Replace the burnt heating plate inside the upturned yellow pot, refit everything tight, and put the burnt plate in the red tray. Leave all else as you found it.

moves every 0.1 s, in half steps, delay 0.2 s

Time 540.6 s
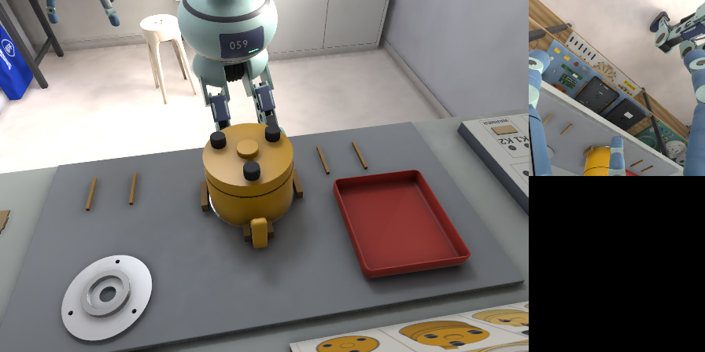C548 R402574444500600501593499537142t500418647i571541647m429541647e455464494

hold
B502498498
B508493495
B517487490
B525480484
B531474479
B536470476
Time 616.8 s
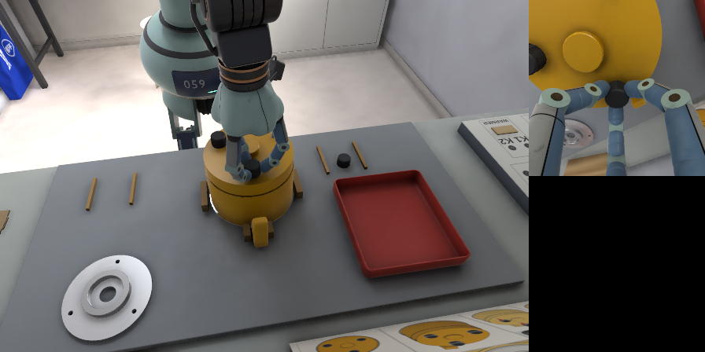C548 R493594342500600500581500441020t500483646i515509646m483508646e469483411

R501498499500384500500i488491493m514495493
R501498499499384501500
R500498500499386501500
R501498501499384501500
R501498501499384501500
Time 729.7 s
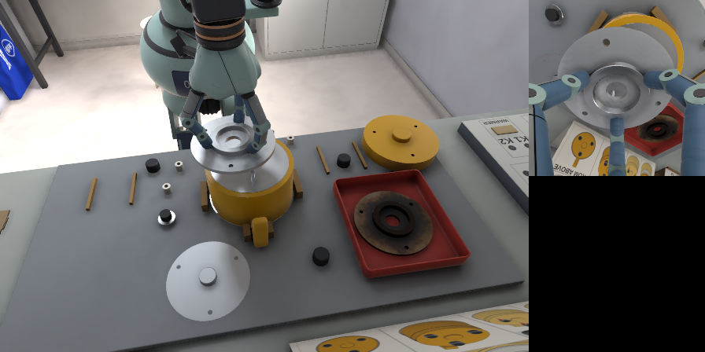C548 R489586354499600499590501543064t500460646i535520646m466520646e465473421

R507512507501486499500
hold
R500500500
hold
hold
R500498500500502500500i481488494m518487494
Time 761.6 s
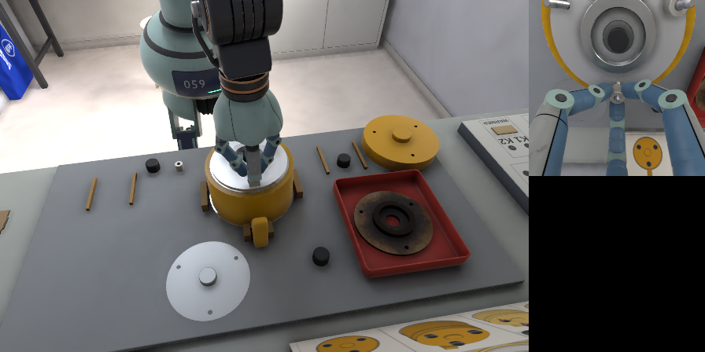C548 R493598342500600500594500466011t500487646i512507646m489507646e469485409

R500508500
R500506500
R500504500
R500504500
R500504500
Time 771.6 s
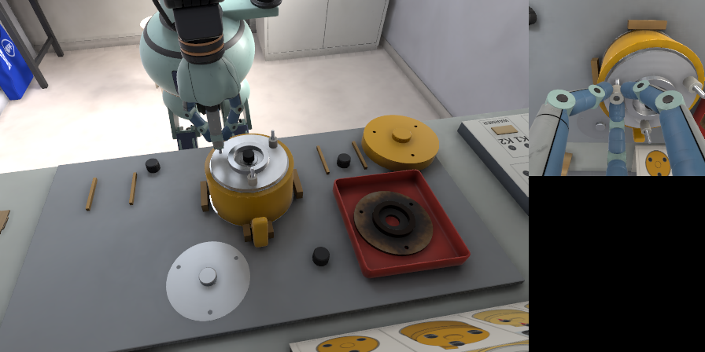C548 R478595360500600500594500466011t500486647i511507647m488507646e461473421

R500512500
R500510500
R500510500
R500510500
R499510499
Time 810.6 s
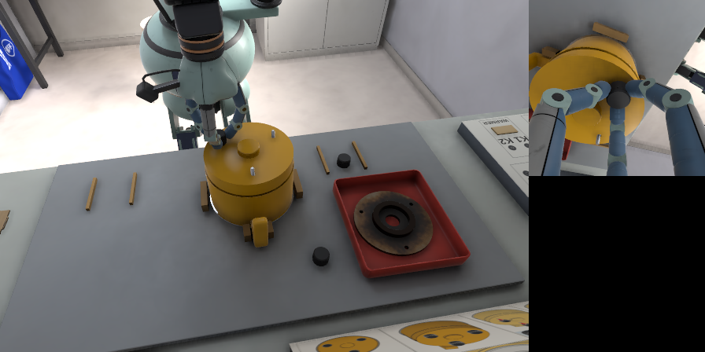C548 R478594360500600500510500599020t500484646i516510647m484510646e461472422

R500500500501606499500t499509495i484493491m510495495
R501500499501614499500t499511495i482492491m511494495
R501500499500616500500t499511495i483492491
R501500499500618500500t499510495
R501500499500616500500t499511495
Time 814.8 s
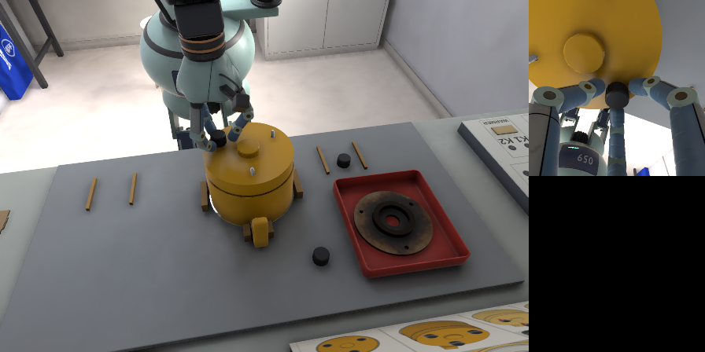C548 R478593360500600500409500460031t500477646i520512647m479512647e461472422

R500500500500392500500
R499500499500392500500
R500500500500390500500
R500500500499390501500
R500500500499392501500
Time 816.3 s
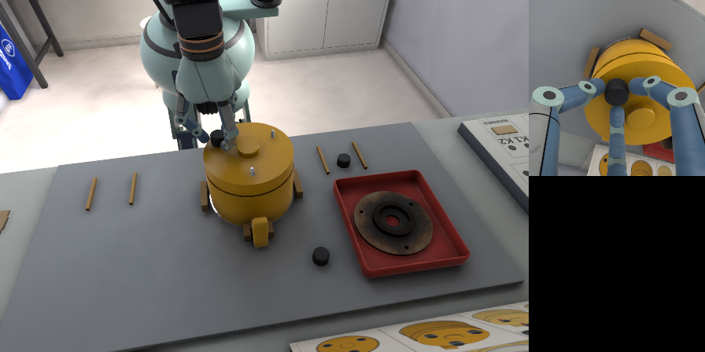C548 R478594360500600500596500530031t500477646i520512647m479512647e461472422

R500500500500392500500
R500500500499392501500
R500500500499396501500
R500500500500410500500
R500500500500446500500
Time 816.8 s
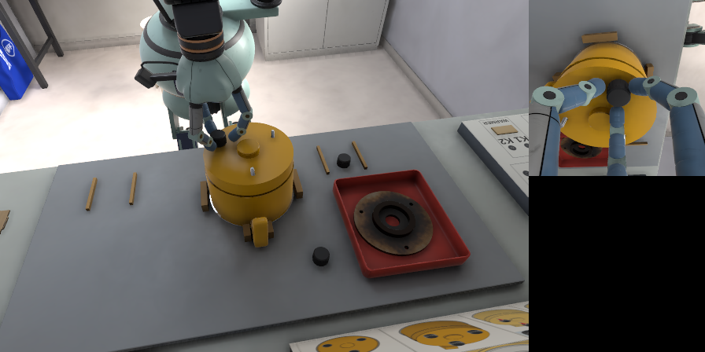C548 R478593360500600500517500599031t500477646i520512647m479512647e461472422

R500500500500480500500
hold
hold
R500500500500502500500t500505500i496497500m505497500
R500500500500504500500
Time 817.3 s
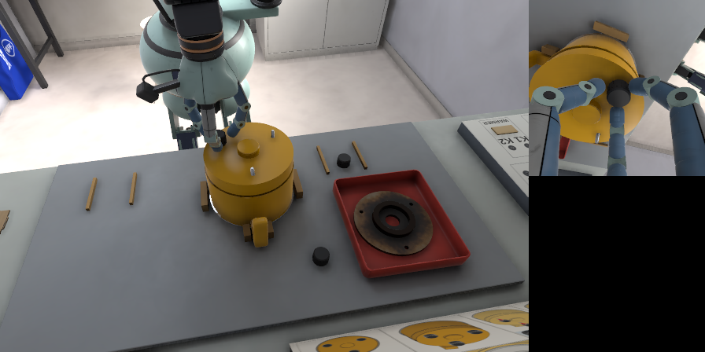C548 R478593360501600500500500600031t500477646i520512647m479512647e461472422

Rt500505500i495497500m505497500
R500500500500504500500t500505500i500500499m505497499
R500500500500512500500t500501500i497499499m502499499
R500502500500524500500t500504498i492496497m506496497
R500502500500554500500t500507496i487493494m510493494
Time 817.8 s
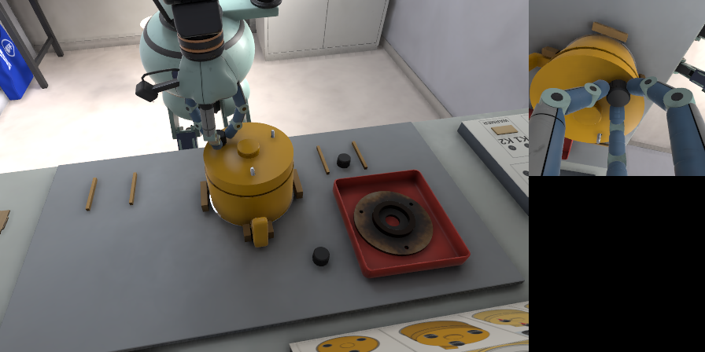C548 R478593360500600500508500600023t500482647i519510647m484510647e461472422

R500500500500586500500
R500500500500606500500t500507496
R500500500500612500500t500509496i487494494m511493495
R500498500500616500500t500510495i485493493m512493494
R501498499500618500500m512492494
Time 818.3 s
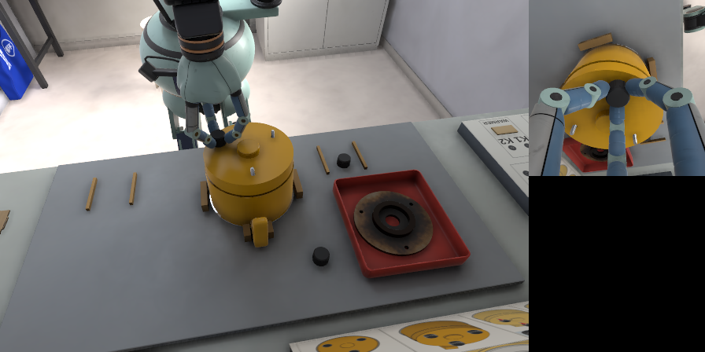C548 R478594360500600500576500565020t500483646i517509646m485509646e461472422

R501500499499618499500
R500498500499616499500t500511495
R500498500501616499500
R501500499501616499500
R501498499500618500500
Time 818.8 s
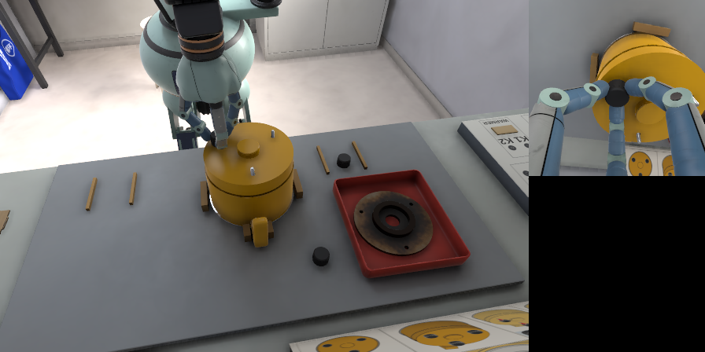C548 R478594360500600500587500450020t500482646i517509646m485508646e461472422

R503498500499618499500
R501500499499616499500
R501500499501618499500
R501498499501616499500
R501500499500616500500
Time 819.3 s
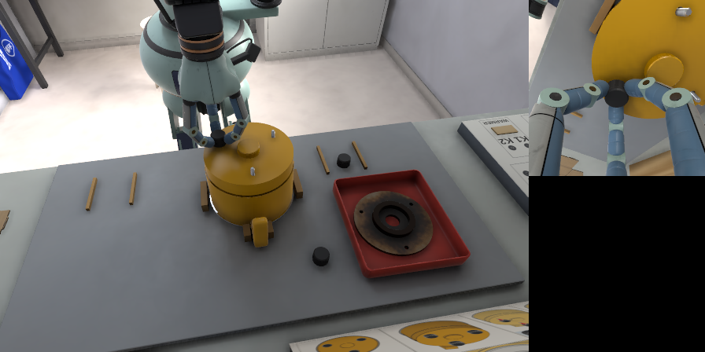C548 R478594360500600500504500400020t500482646i516509646m485508646e461472422

R501500499500618500500
R501498499499618499500i488493494m513494493
R501498499499616499500
R501500499500616500500
R501500499500616500500
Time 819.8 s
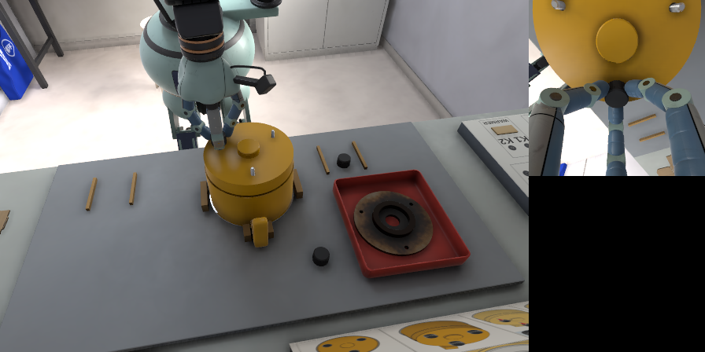C548 R478594360500600500412500452020t500482646i516509646m484508646e461472422

R500498497499616499500
R500498497499618499500
R501498499500616500500
R501500499500608500500
R501500499499598499500
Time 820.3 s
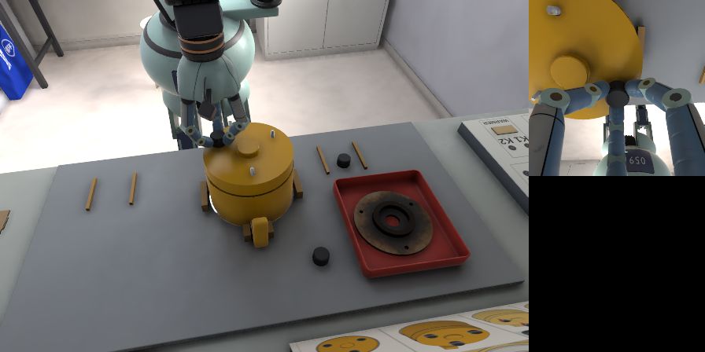C548 R478594360500600500418499557020t500483646i516509647m485509646e461472422

R501498499499560499500i487491493m513492493
hold
R500498497500502500500
hold
Rt500508496i490494495m509493495
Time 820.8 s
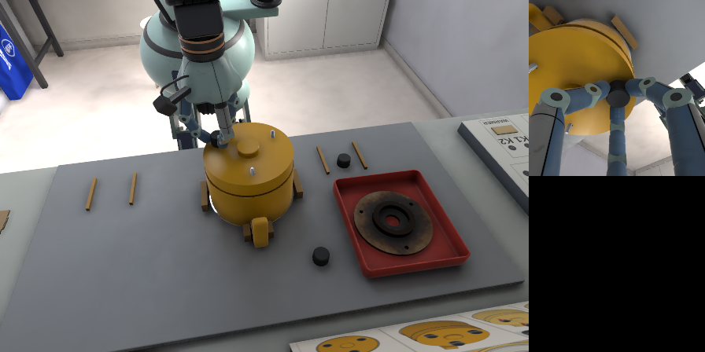C548 R478594360500600500453500588020t500483646i517509647m485509646e461472422

Rt500503499i496498499m503498499
R500498500500496500500t500499500i501500500m499501500
R500500500500492500500t500497500i503501500m497501500
R500500500500484500500t500496500i503501500m497502500
R500500500500454500500
R500500500500422500500t500498500i501501500
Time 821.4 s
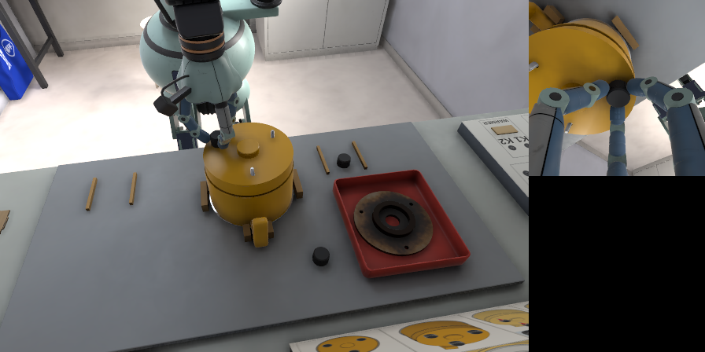C548 R478594360500600500448500585026t500480646i520511647m482511647e461472422

R500500500500402500500t500498500m499500500
R499500501500394500500m499500500
R499500501500392500500m499500500
R500500500500390500500
R500500500500390500500
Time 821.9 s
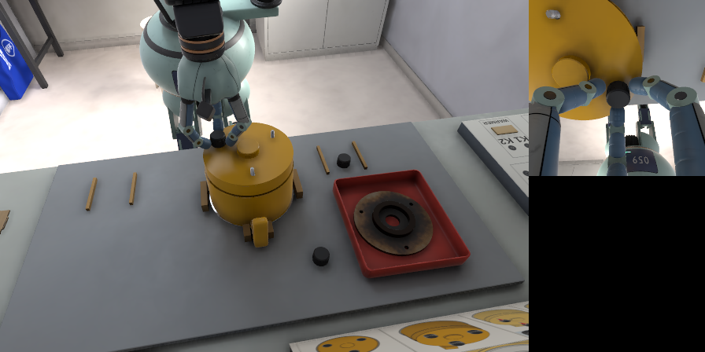C548 R478594360500600500401500512030t500477646i521512647m480512647e461472422

R500500500499390501500
R500500500499390501500
R500498500500392500500
R500498500500390500500
R500500500500390500500
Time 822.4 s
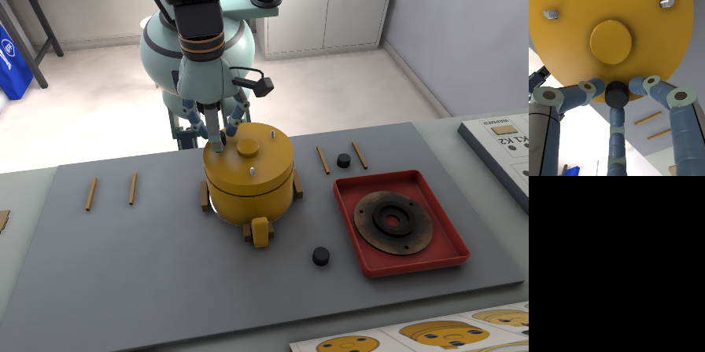C548 R478594360500600500432500427031t500477646i521512647m480512647e461472423

R500500500501390501500
R500500500500390503500
R500500500499390501500
R500500500500390500500
R500500500500392500500
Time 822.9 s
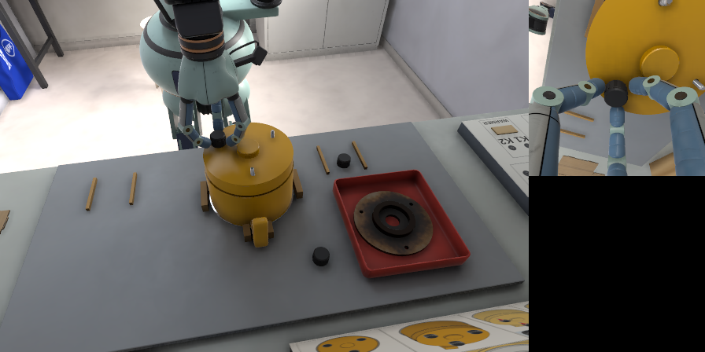C548 R478594360500600500530500405031t500477646i521512647m480512647e461472423

R500500500500390500500
R500500500500390503500
R500500500500390503500
R500500500500392500500
R500500500500392500500
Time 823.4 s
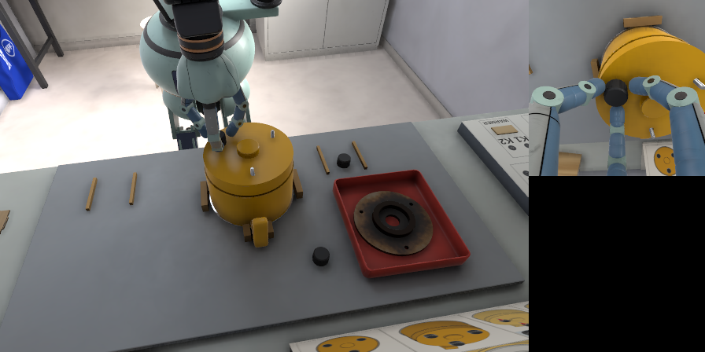C548 R478594360500600500599500488031t500477646i521512647m480512647e461472422

R500500500499392501500
R500500500499392501500
R500500500500390500500
R500500500501392501500
R500500500499398501500
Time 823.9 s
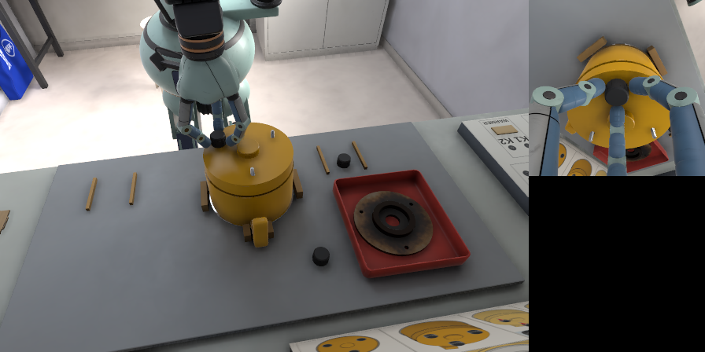C548 R478594360500600500568500573031t500477646i521512647m480512647e461472422

R500500500500408500500
R499500501500446500500
R500500500500482500500
R500500500
hold
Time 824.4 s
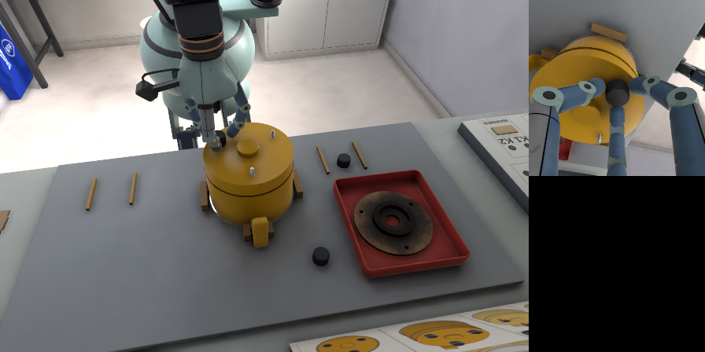C548 R478594360500600500501500600031t500477646i521512647m480512647e461472422

Rt500504500i495497499m504497500
R500500500500502500500
Rt500504500i495497500m505497500
R500500500500502500500t500505500i499500500m505497500
R500500500500504500500t500501500i498499499m502499499
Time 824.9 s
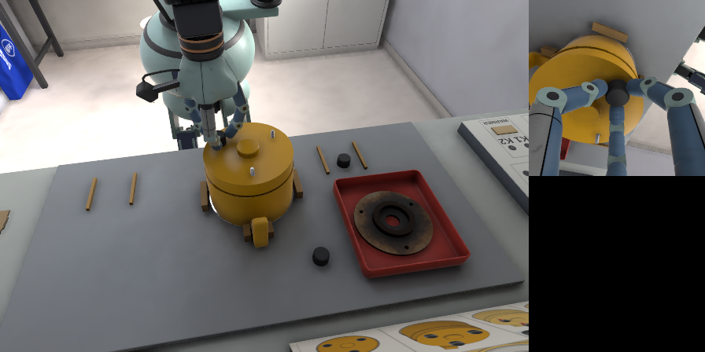C548 R478594360500600500501500600024t500480647i518510647m483510647e461472422

R500502500500512500500t500504498i493496496m507496496
R500502500500524500500t500507496i488493494m510494494
R500500500500554500500i489494495
R500500500500586500500i489495495
R500500500500604500500t500507497
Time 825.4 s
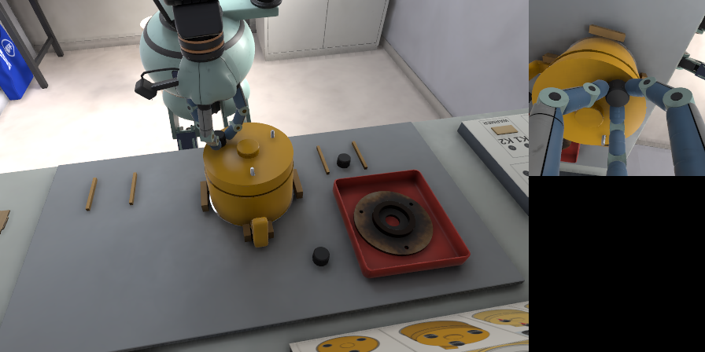C548 R478594360500600500533500594021t500482646i517508646m485509646e461472422

R500500500500614500500t500508496i487495494m511493494
R500500500501616499500t500509496i486494493m512492493
R501500501500618497500t500510496m513492493
R501498501499618499500
R501498501500616500500
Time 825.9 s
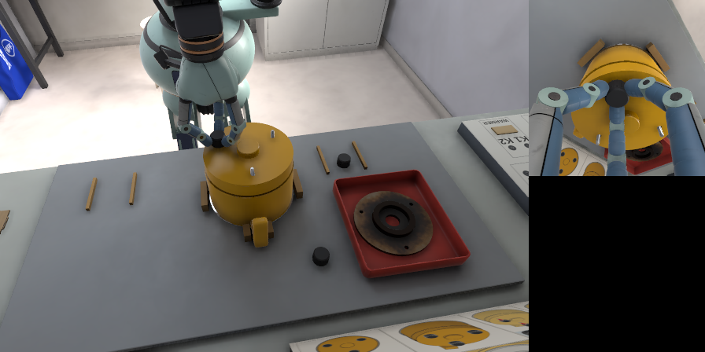C548 R478594360500600500597500526020t500482646i516508646m485509646e461472422

R501498499501616499500
R501498499501618499500
R500500500499616499500
R500500500499618499500
R501498499500618500500
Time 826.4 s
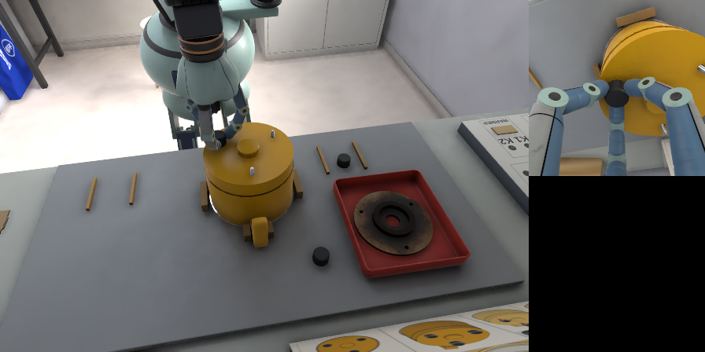C548 R478594360500600500558500418020t500482646i516508646m485509646e461472422

R501498499501618499500
R501500499499618499500
R501500499499618499500i486495494m513492493
R503498500499616499500
R501498499500616500500
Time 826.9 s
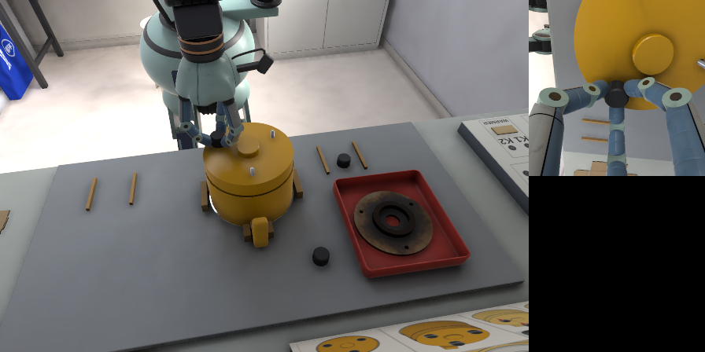C548 R478594360500600500451500413020t500482646i516509646m484509647e461472422

R501498499500616500500
R501500499499618499500
R500500500499618499500
R500498500500616500500
R500500500500616500500
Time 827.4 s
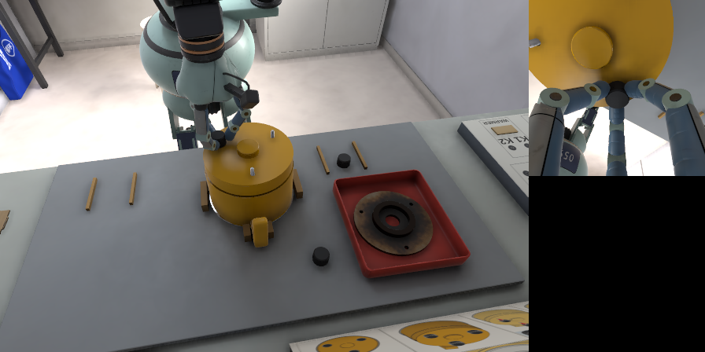C548 R478594360500600500400500495020t500483646i515509646m484509647e461472422

R500500500500616500500
R500498500501610499500
R500498500501596499500
R501500501500558500500
R501500501499520501500
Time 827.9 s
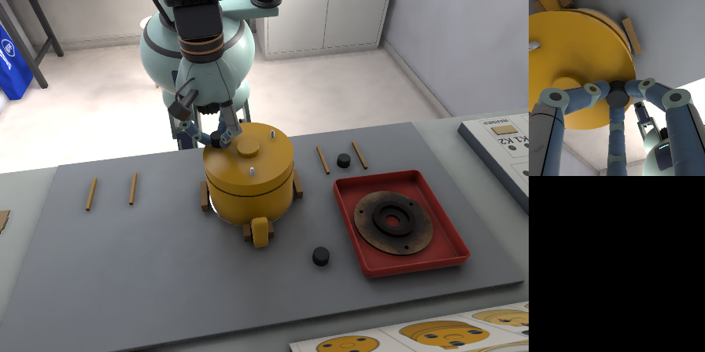C548 R478594360500600500449500586020t500483646i516509646m484509647e461472422

hold
hold
R500498500501498499500t500507497i490495495m511493494
R500498500501496499500t500502499i496498498m504498498
R500498500500494500500t500499500i501500500m499501500
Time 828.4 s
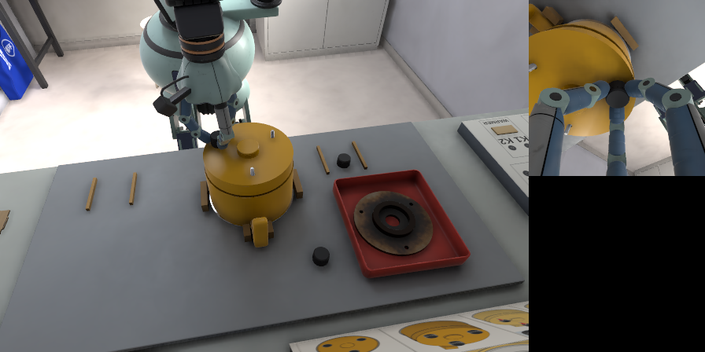C548 R478594360500600500452500588020t500482646i516509646m485509647e461472422

R500500500500486500500t500497500i503501500m497502500
R500500500500454500500t500496500i503502500m497502500
R500500500500422500500
R500500500499402501500m498501500
R500500500499394501500
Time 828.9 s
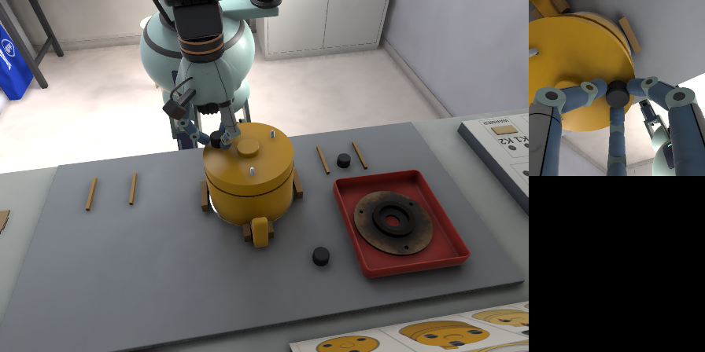C548 R478594360500600500425500566028t500478646i519511647m481511647e461472422

R500500500500392500500
R500500500500392500500t500499500
R500500500500392500500
R500498500500390500500
R500498500500390500500
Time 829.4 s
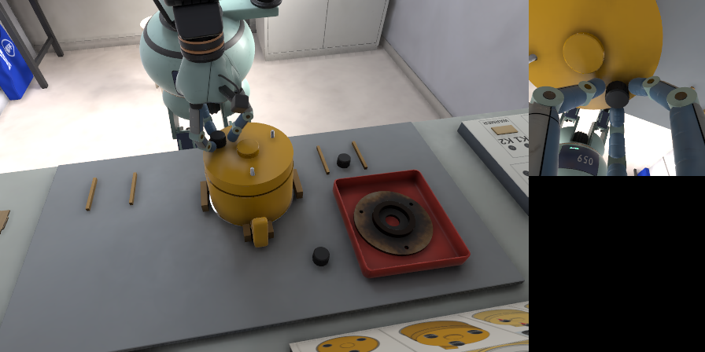C548 R478594360500600500405500470030t500477646i520512647m480512647e461472422

R500500500499392501500
R500500500499390501500
R500500500501390501500
R499500499501392501500
R499500499500392500500
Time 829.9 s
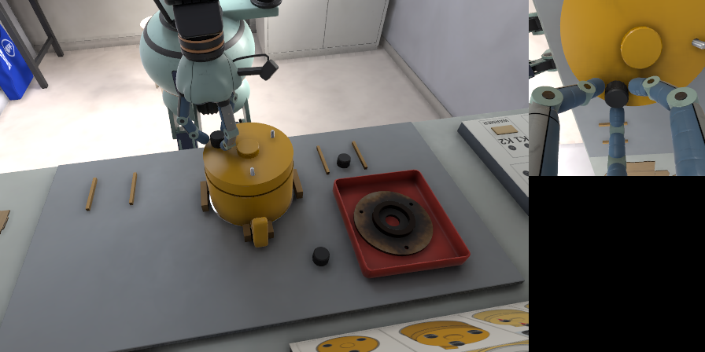C548 R478594360500600500489500401030t500477646i520512647m480512647e461472422

R500500500500392500500
R500500500499390501500
R500500500499388501500
R500500500501390501500
R500500500501392501500
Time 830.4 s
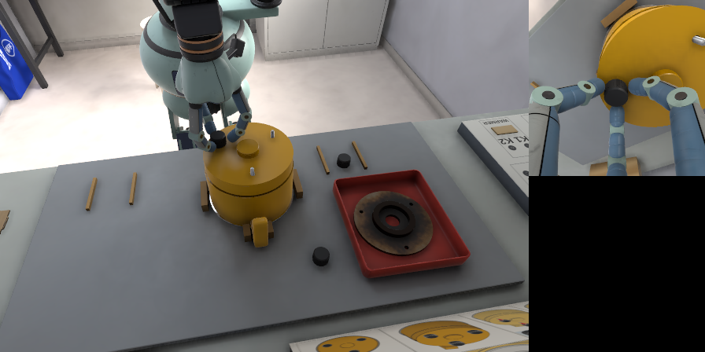C548 R478594360500600500574500432030t500477646i520512647m480512647e461472422

R500500500500390500500
R500500500499390501500
R500500500499392501500
R501500501500392500500
R500500500500392500500
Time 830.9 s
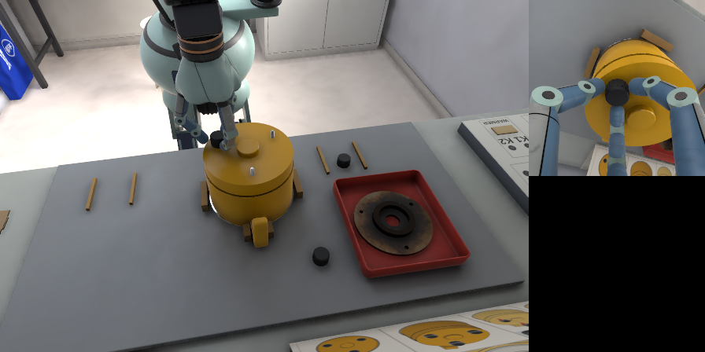C548 R478594360500600500595500530030t500477646i520512647m480512647e461472422

R500500500499392501500
R500500500499392501500
R500500500501398501500
R500500500501412501500
R500500500500446500500
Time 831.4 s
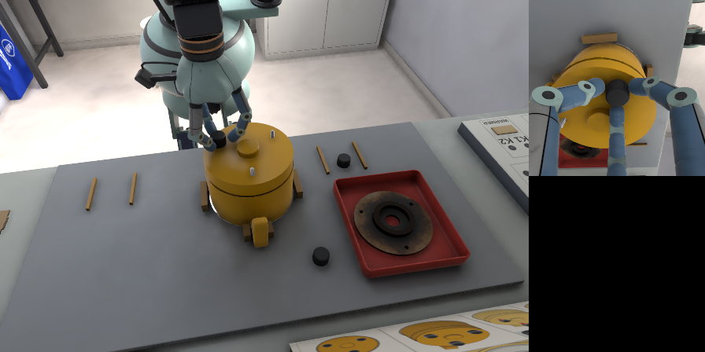C548 R478594360500600500525500597030t500477646i520512647m480512647e461472422

R499500501499480499500
hold
R500500500
Rt500504500i496497500m505497500
R500500500500502500500
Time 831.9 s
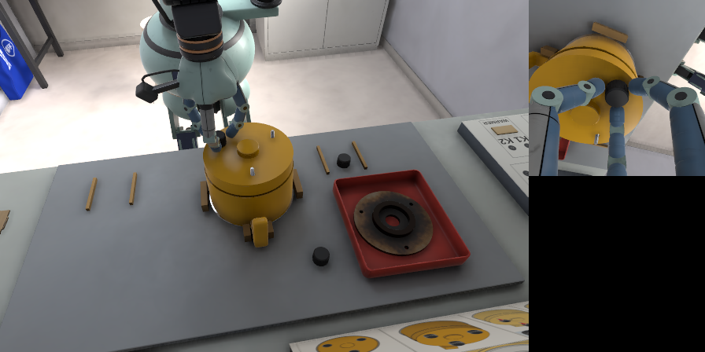C548 R478594360500600500501500600030t500477646i520512647m480512647e461472422

R500500500t500504500i496497500m505497500
R500500500500504500500t500504501i499500500m501499500
R500502500500506500500t500504500
R500502500500512500500t500502499i494497498m506497498
R500502500500522500500t500505497i489494495m511494495
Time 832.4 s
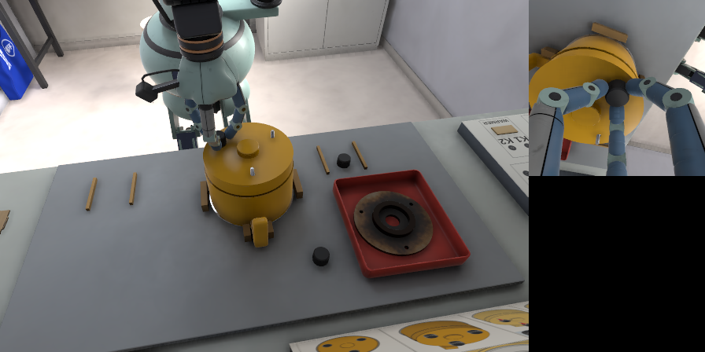C548 R478594360500600500504500600023t500482647i518510647m483510647e461472422

R500500500500554500500t500509495i484491492m516491492
R500500500500586500500t500510495
R500500500500604500500m514492492
R500500500501614499500
R500500500501616499500i485493492
